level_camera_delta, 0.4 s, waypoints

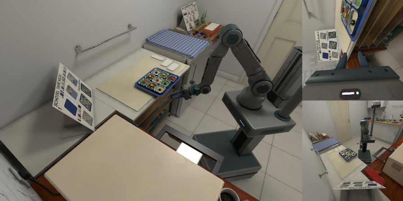R 182 802 900, -89 45 10, 46 88 13, 35. Base. Camera 872, 2 69 73, 100 -3 0

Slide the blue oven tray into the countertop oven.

R525482609485548484500 B500500500
